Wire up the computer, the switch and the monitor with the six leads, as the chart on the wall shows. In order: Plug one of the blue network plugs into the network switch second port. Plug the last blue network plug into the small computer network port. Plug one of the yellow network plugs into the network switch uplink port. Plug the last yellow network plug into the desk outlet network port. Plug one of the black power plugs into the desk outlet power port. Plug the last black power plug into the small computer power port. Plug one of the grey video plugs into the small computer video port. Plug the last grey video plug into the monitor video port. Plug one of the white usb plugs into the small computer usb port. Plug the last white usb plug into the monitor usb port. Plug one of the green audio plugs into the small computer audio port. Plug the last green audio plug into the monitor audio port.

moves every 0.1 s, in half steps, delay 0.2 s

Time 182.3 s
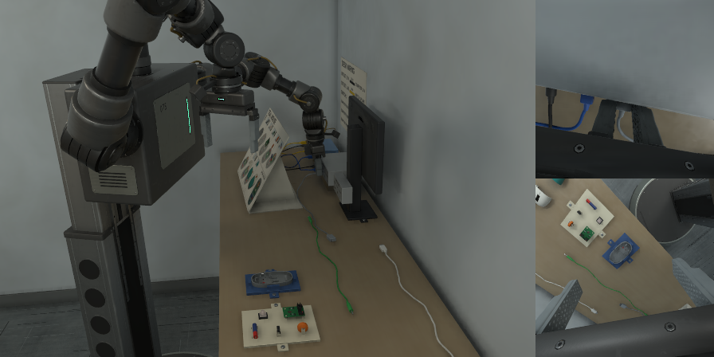C521 R475587524500600500411500546110e453494466 L542677709509600500507499400019e484574709

hold
hold
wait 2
L500490500
L500478500
L500468496500496500500
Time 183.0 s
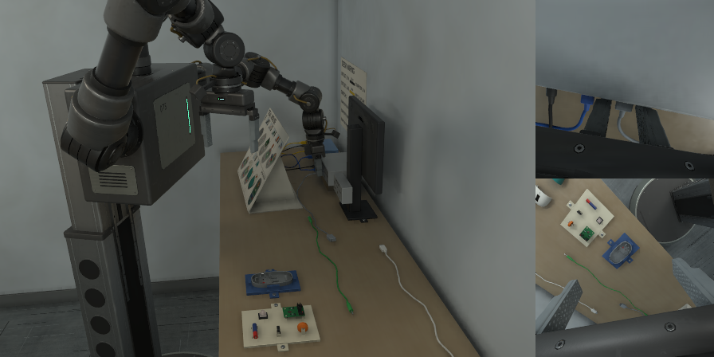C521 R475587524500600500411500546110e453494466 L542677709509600500508499400029e484574709

L499466487500492500500
L498474471499486503500
L496484455499480503500
L497494436499472503500
L495502421499462503500
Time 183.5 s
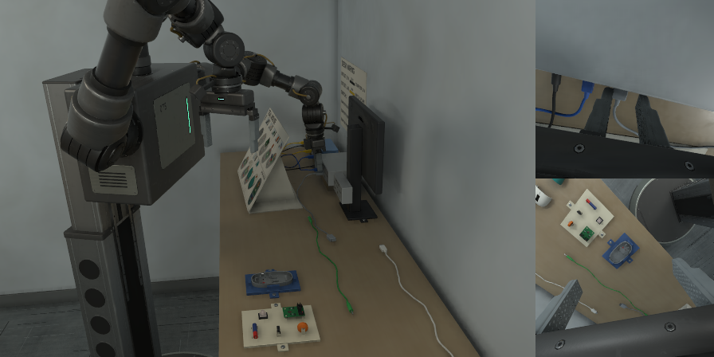C521 R475587524500600500411500546110e453494466 L542671708509600500511499401029e482573710

L496506408498456504500
L495506402499454506500
L495502394499450506500
L494496381496444505500e555494468
L493494372496440505500e560492460
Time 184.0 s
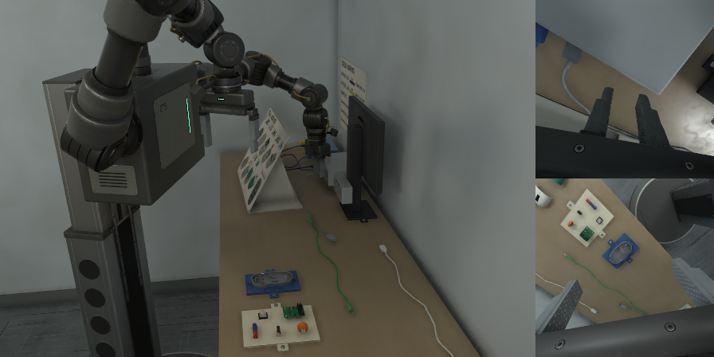C521 R475587524500600500411500546110e453494466 L541670690506600502540499408029e487573707

L493492369495438503500e566494454
L494494371495438503500
L496494370493438504500
L498496369493438504500
L500496372495436503500
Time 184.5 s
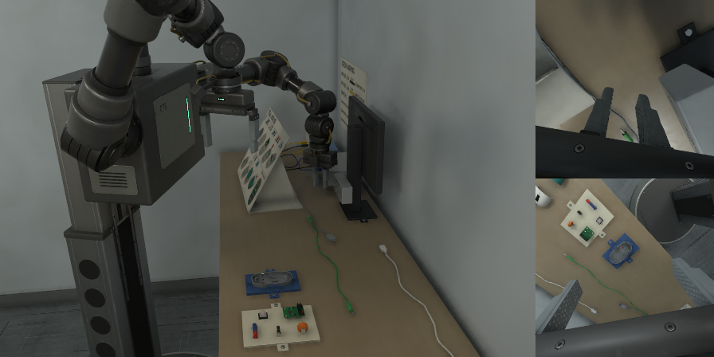C521 R475587524500600500411500546110e453494466 L538669657502600501581499442029e502572697

L504494367494434502500e567504422
L505494365494434502500e562506418
L506494364491434501500e559508413
L506494371490436499500e552510413
L506496392490446499500
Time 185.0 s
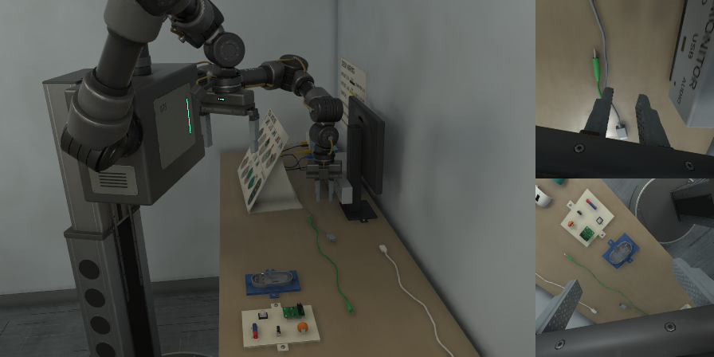C521 R475587524500600499411500546110e453494466 L538668624500600496600499493029e518574678

L505494421492462498500
L503498456494478499500
L502498480497490499500
hold
hold
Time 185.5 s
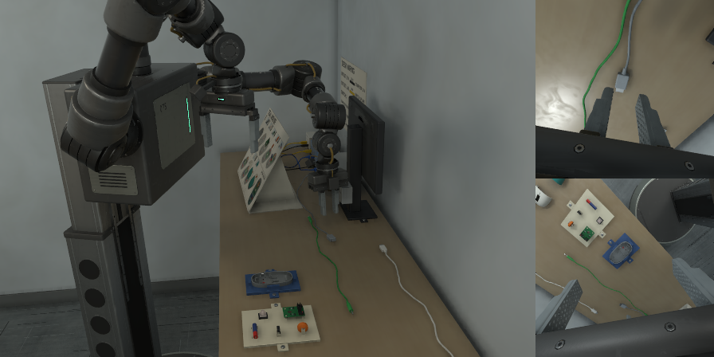C521 R475587524500600500411500546110e453494466 L539667600504599491595500532029e527576662

hold
hold
hold
L500500500
L502500499
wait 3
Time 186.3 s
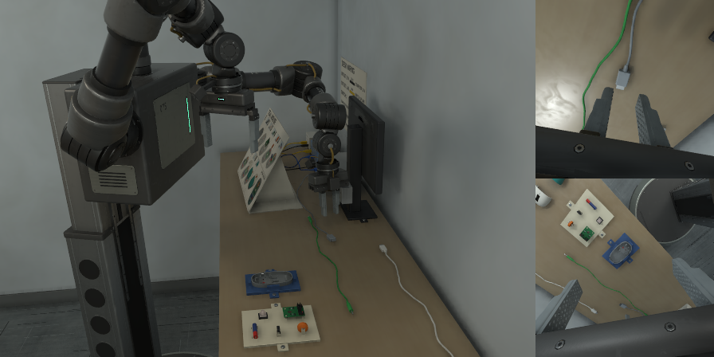C521 R475587524500600500411500546110e453494466 L539667600504599490594500534029e527576662

L498520497
L497542495500502500500
L498562494
L501566494500502500500
L501564494
L501554494
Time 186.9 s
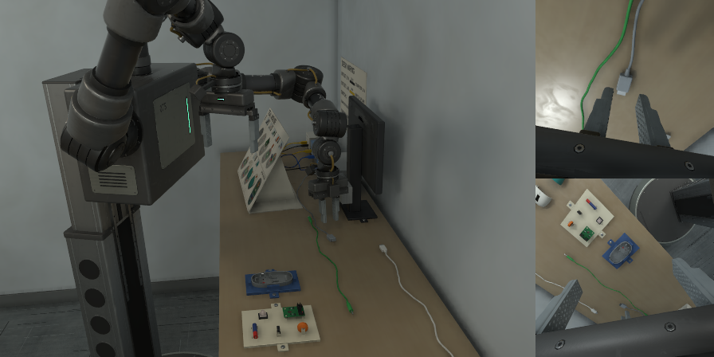C521 R475587524500600500411500546110e453494466 L539674599504599490594500533029e527581660

L500538496e501520490
L501524497
L500512500
hold
L500500500
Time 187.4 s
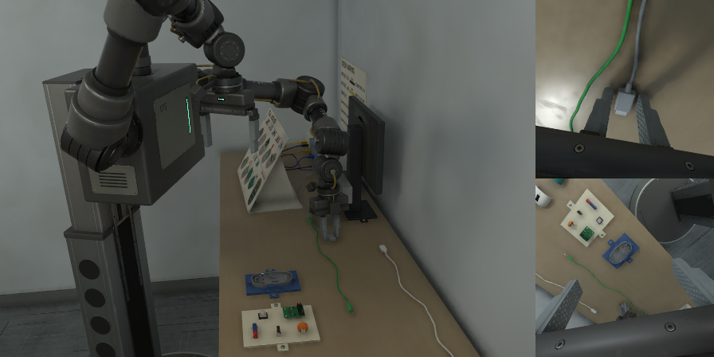C521 R475587524500600500411500546110e453494466 L539686597503599490595500532029e527588657

hold
L500500500500500500471
hold
L500500500
hold
hold
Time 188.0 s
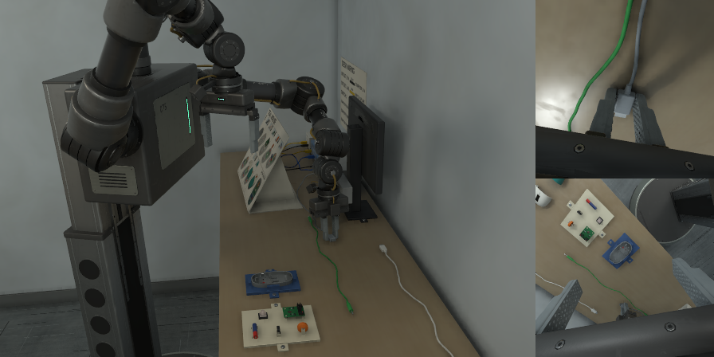C521 R475587524500600500411500546110e453494466 L540687597503599490595500532020e527589657

hold
L500478500
L499452503
L501420516500502500500
L501402535500504500500
L500396564500500500500e474428568
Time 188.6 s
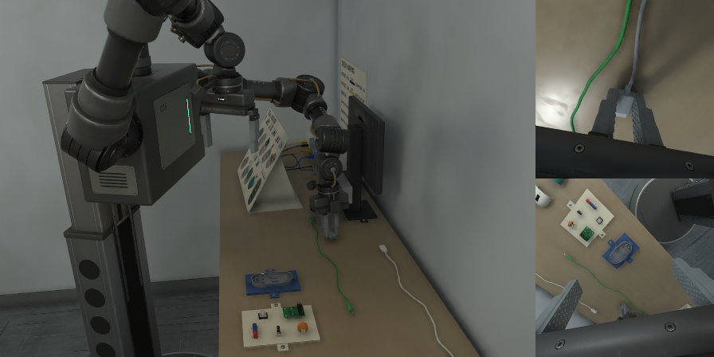C521 R475587524499600500411500546110e453494466 L540682598504599490595500532019e527586658

L497406589500494500500e461434584
L494430608501484502500e442450596
L493452613501476502500e437470592
L492476600501464502500
L492492578500452500500
